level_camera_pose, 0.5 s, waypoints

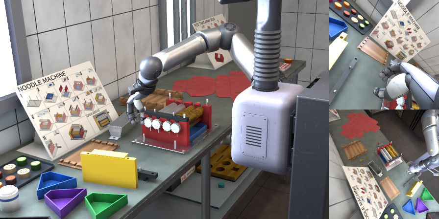R -105 546 1366, 12 98 -15, -64 19 74, 27, tips 12 20 104, 20 59 105, 6 59 105, -8 34 55. Base. Camera 714, -1 35 94, 100 3 0
R474637592512598485436519574027t500500500i500500500m500500500r500500500 B500500500

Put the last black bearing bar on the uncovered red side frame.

R468642578502597474493526596027t500499500
